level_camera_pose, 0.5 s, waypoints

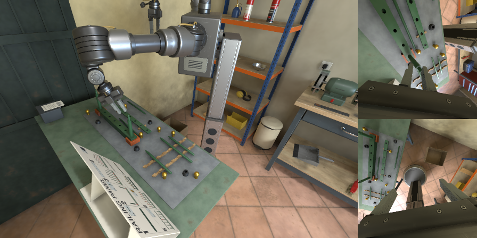R -143 203 1222, 0 100 0, 21 0 98, 110. L -268 506 735, 41 91 5, 90 -41 12, 22. Base. Camera 710, 3 60 80, 100 -6 0
R464551556500600500521500598110 L433626434541591505590459512022 B500500500

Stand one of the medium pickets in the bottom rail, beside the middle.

L430647453533592479579485559022
